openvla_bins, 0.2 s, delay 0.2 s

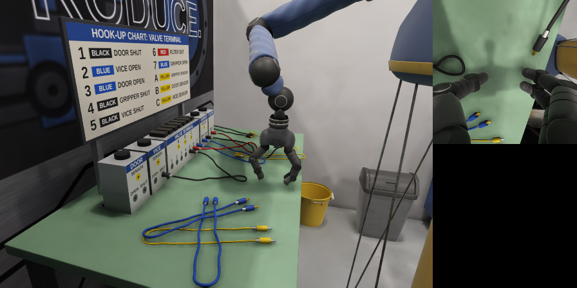R 194 111 898, -1 94 34, 97 9 -24, 64, tips 0 -44 171, 15 43 172, -15 43 172. Base. Camera 1287, 0 -94 -33

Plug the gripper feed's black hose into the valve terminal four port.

134 113 127 128 128 128 77 128 137 119 128 119 118 128 118 118 128 128 128
